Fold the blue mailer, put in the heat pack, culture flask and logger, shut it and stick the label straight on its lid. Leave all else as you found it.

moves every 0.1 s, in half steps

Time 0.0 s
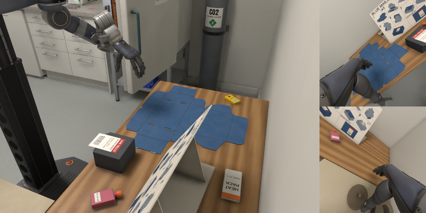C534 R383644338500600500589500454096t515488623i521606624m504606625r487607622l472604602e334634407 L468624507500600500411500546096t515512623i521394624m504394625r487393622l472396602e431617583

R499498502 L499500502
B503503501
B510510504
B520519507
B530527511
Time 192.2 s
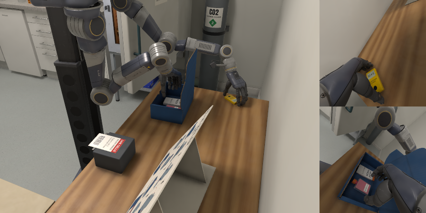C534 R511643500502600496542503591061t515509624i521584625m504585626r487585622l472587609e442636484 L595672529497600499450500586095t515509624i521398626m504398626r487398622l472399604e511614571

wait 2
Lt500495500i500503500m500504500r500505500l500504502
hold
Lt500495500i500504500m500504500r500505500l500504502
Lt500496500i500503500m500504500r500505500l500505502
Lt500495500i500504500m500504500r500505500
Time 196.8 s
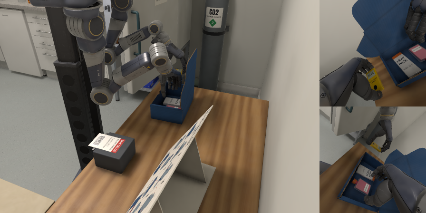C534 R511643500502600496542503591061t515509624i521584625m504585626r487585622l472587609e442636485 L523645555499600497404500530070t515496624i521410625m504411625r487411621l473413609e434633577

L500500502500500500500
hold
B496499497
B484498488
B469496477
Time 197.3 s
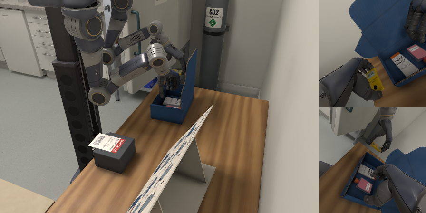C534 R507644498501600495544504590061t515509624i521584625m504585626r487585622l472587609e439636485 L521646553498600497405499532070t515496624i521410625m504411625r487411621l473413609e431633577

B456494468
B450493464
B451494465
B460495470
B474496480
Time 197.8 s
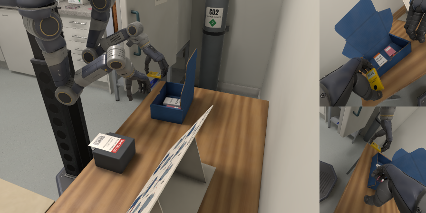C534 R475643491502600495555503584061t515509624i521584625m504585626r487585622l472587609e408636486 L495644544499600497410501544070t515496624i521410625m504411625r487411621l473413609e412633579

B490498492
hold
hold
hold
hold
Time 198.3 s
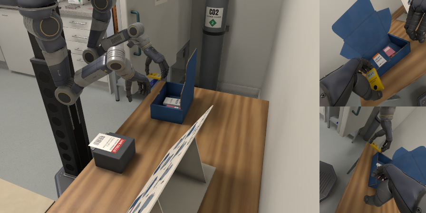C534 R476644490501600495555503583061t515509624i521584625m504585626r487585622l472587609e405636486 L497645543498600497410500544070t515496624i521410625m504411625r487411621l473413609e411633579

hold
hold
hold
hold
Lt499487500r500502500
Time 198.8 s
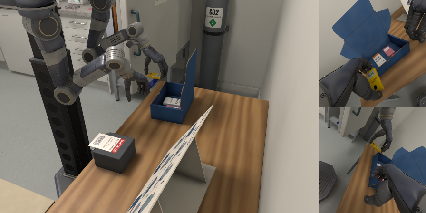C534 R475643490501600495555503583061t515509624i521584625m504585626r487585622l472587609e405636486 L496645543498600497410500544070t515496624i521410625m504411625r487411621l473413609e411633579

L504500496
L529502473500494500500
L561506445500488500500
L575508434500484502500
L575508434500484502500
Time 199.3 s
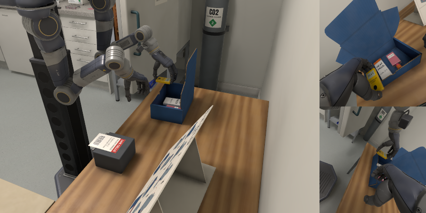C534 R475643490501600495555503583061t515509624i521584625m504585626r487585622l472587609e405636486 L510647531497600497406498535070t515496624i521411625m504411625r487411621l473413609e428636578

L572512436500486500500
L562522443500488500500
L538544464500492498500
L514566484500496498500
L502572498
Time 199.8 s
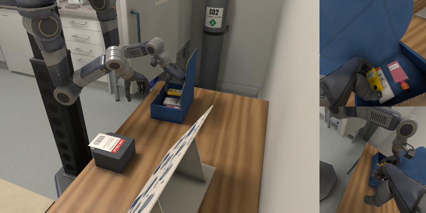C534 R475643490501600495555503583061t515509624i521584625m504585626r487585622l472587609e404636486 L522659521497600498404498528070t515496624i521411625m504411625r487411621l473413609e442636575

L498562502
L498548502
L496534502
L496516500
hold
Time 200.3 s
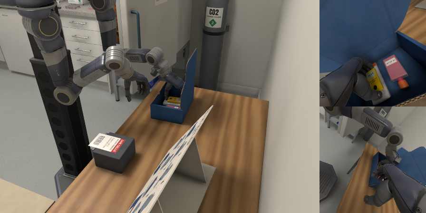C534 R475643490501600495555503583061t515509624i521584625m504585626r487585622l472587609e405636486 L522668521498600497404499528070t515496624i521411625m504411625r487411621l473413609e437636576

hold
Rt500498500i500503500m500502500r500502500l500502500 L498500500t500493500i500503500m500502500r500501500
Lt501500500i500501500m500501500r500501500
Rt500498500 Lt500502500i500499500m500498500r500498500l500498500
Lt500503500i500497500m500497500r500497500l500497500
Lt500503500i500496500m500496500r500496500l500497499
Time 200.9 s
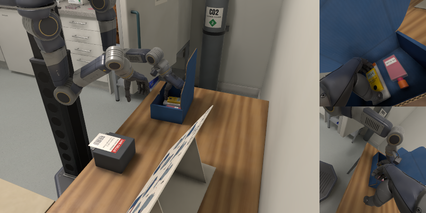C534 R475643490501600495555503583065t515507624i521587625m504587626r487587622l472589609e405636486 L522668521498600497404498528075t515499624i521408625m504409625r487409621l473410609e437636576

Lt500502500r500497500l500498499
Lm500497500
Lm500497500
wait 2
L498478500
L496438502
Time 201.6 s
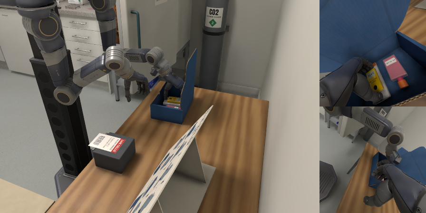C534 R475643490501600495555503583065t515507624i521587625m504587626r487587622l472589609e405636486 L521667521498600497404498528080t515501624i521406625m504405625r487407621l473412610e438636576

L496410504r500499500l499493498
L497402506m500501500
R519502508500496500500 L499418526496502502500r500499500l499493498
R557506524500488500500 L504446560492506503500
R584506535502482502500 L509470588490508503500
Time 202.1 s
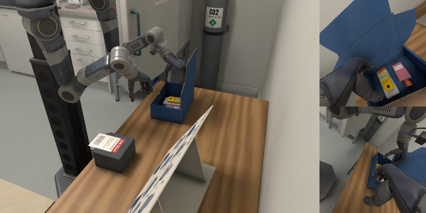C534 R481644493501600496552503586065t515507624i521587625m504587626r487587622l472589609e411634491 L521645528497600494405499530080t515501624i521406625m504406625r487406621l472405607e444636575

R591506539502482502500 L512486599488510503500
R590508535500482500500 L512494599486510503500
R588512531500482498500 L510496597486510505500
R581524526502484498500 L514496597488510505500
R571542521500488498500e549472507 L522496594486510503500
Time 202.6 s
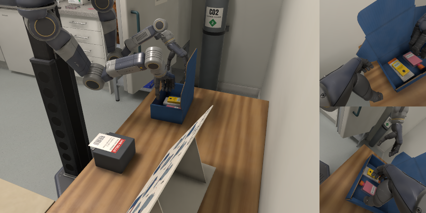C534 R506648502500600497536503593065t515507624i521587625m504587626r487587622l472589609e434625499 L525643555492598482408499539080t515501624i521406625m504406625r487406621l472405607e443636576

R548562515500492498500 L542492570483508506500
R519582508 L568490533481508508500
R500586500 L578490496481506510500
R494572497 L567492469483504510500
R496558496 L539496450488502505500
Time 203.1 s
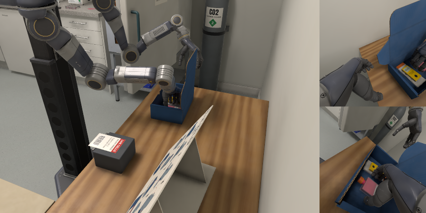C534 R513668504500600497532503595065t515507624i521587625m504587626r487587622l472589609e434625497 L542641561482592466411499545080t515501624i521406625m504406625r487406621l472405607e463631580

R496550498 L504502439494500501500
R496536498 L487502449
R492530497 L489502475
R494530497m499503500
hold
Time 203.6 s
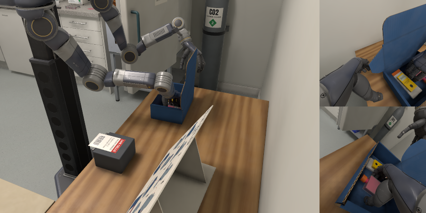C534 R513672504503600499533500594064t515507624i521586625m504585625r487587622l472589609e434625496 L542641551482591463411500545080t515501624i521406625m504406625r487406621l472405607e462631578

Ri499502500
Ri499503501m500503501
Rm500503501
Ri499504501 L504500500
Rm500503501
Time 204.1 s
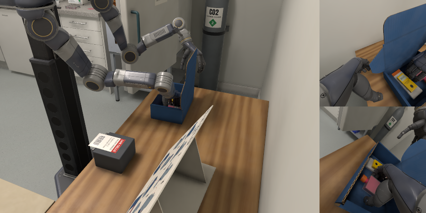C534 R513672504502600500533499595064t515507624i522586625m504587625r487587622l472589609e434625496 L542641551482591463411500545080t515501624i521406625m504406625r487406621l472405607e462631578

hold
Ri498504500m500503500
Ri498505500
L496502500
Ri498505500m500503501 L470504505
L445504510498500502500
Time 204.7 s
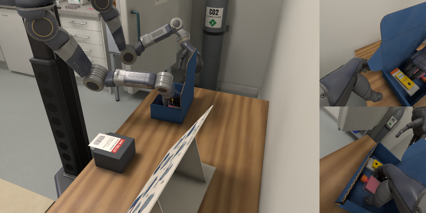C534 R513672504502600500532500595065t515507624i521586625m504588625r487587622l472589609e434625496 L538642552482591463411500545080t515501624i521406625m504406625r487406621l472405607e459632578

Ri498506500 L434506503496500502500
R494530499t500499501 L436506489494500503500
L446502465492498497500
L458498446487494491500i501503501
Ri498507500 L473496434490492485500i501504501
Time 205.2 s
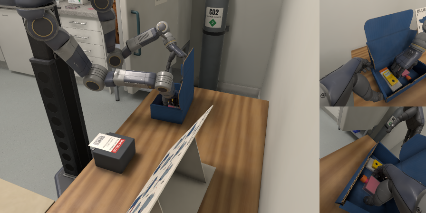C534 R513672505502600499532500595064t515507625i521585625m504587625r487587622l472589609e434625496 L523642544487589456409508541080t515501624i520405625m504406625r487406621l472405607e442636576

Ri498508500 L485496429496488478500i502503501
Rt500498499i499505500m500501500 L492498424501486476500
Rt500503500i500499500m500499500 L498502426505484475500
Rt501510500i500495500m500497500 L509506435508486477500i502499500
Rt501511500 L518508446508490481500
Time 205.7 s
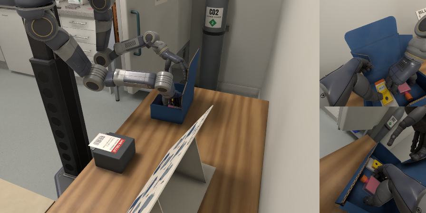C534 R513672505502600499533500595064t515506625i521585625m504586625r487587622l472589609e434625496 L523642526513591460408526530078t515501624i522408626m504406625r487406621l472405607e427636577

Rt500508500i500497500 L530512457508492483500i501498499
Rt500505500i500499500m500499500 L534512464508496485500i499498499
L522508480505500491500
Rt500502500i500501501m500501501 L509504493502500496500i499499500m501498500
Rt500501500
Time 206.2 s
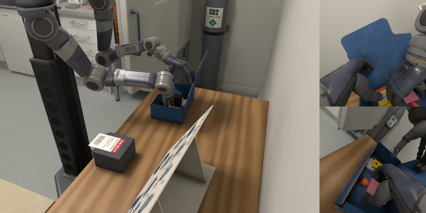C534 R514672505502600499533500595061t515509625i522584625m504585625r487587622l472589609e434625496 L529644520523591464410534528079t515501624i521406625m504407625r487406621l472405607e429636577

L502502498m501497500
Rt500499500i499502500m500501500 Lm501497500
hold
Lm501497500
Lm501497500
L498500502500502502500
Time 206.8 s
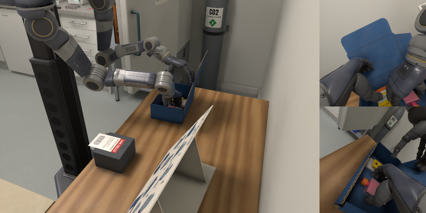C534 R514672505502600499533500595061t515509624i521585625m504586625r487587622l472589609e434625496 L529644520523591464410534528079t515501624i521406625m504407626r487406621l472405607e429636577

L478494522497504510500m501497499
L461488546494504519500
L462488560494508523500m500498500
L475490567495514525500
L494490573496516523500m499501500
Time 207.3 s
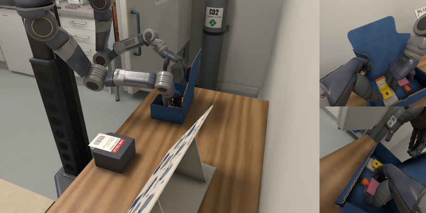C534 R513672505502600499533500595061t515509624i521585625m504586625r487587622l472589609e434625496 L520642532506591459408520533081t515501624i521406625m505403625r487406621l472405607e427636576

L508490576500516518500m499502500
L510492577507512511500m499502500
L510492573513506505500
L507496546510502501500
hold
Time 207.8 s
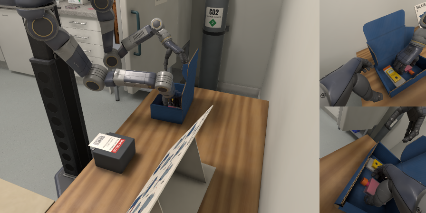C534 R514672505502600499533500595061t515509624i521585625m504586625r487587622l472589609e434625496 L521639551495593464410511542080t515501624i521406625m504405625r487406621l472405607e438636575

hold
L500500498
hold
R493512495 L498500500506508499500t500498500i500501500m500501500r500502500l500501501
R493470495e501496512 L486498503517526494500t500491501i500505501m500502500
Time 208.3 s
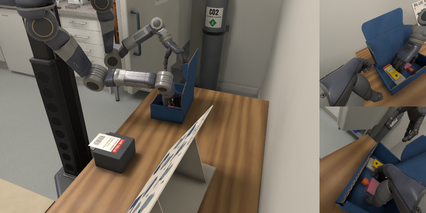C534 R513672504501600498532502595063t515508624i521586625m504587625r487587622l472589609e434625496 L520640552493595468412510547079t515500624i521406625m504406625r487406621l472405607e438637575

R494424497t500498500i500501501e510488517 L475494507527540487500t500497500i500502500m500501500
R494392499498502500500m500501500e518482516 L467492508531544485500t501500500m500502500
R484398486500510502500 L464494502528546483500t500503499m500501500
R471422457507528505500 L469498493524548483500t500502500
R460448428511542509500 L476502484518550484500
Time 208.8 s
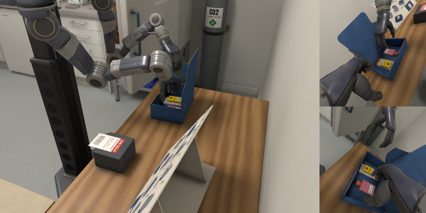C534 R509648498499600501546500589065t515507624i521587626m504587625r487587622l472589609e436623499 L513639553501600495442504582075t515498624i521408625m504408625r487407621l473407608e441636576

R453468412513552511500 L479506476514552482500
R450480407513556513500e483512490 L481510470512552483500
R448484407513556513500e487510491 L482510466508554483500
R448484409513556511500e491508489 L486510465504554483500
R448486409513556511500e497506486 L490512463503550486500
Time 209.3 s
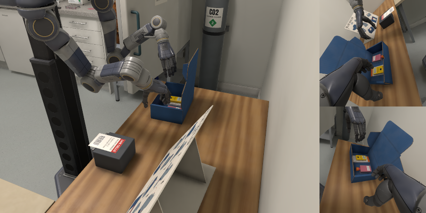C534 R495642473493598517585497552065t515507624i521587626m504587625r487587622l472589609e431627496 L510641544517599500491502600075t515499625i521408625m504408625r487407621l473407608e442636576

R459486416513552511500e509500487 L494516458503546488500
R487490433513548509500e519492492 L499518452505544489500
R515494452513544507500e526486499 L508524443503540494500
R543498471511540505500e531482505 L521538431504534500500
R563500483510536501500e531480509 L526556437504524502500e540492502
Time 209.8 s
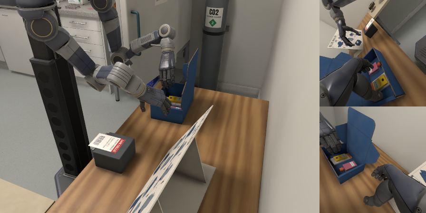C534 R499640459497595532599499511065t515507624i521587626m504587625r487587622l472589609e437624495 L513650528521598496528497596075t515499625i521408625m504408625r487407621l473407608e449635575

R569500489510534499500e531478511 L520578462502512502500
R568500495510534499500e528478513 L513588487
R567502507510532499500e520478518 L506582495
R561504524508526499500 L502570500498500498500
R543506548504516500500 L500558502
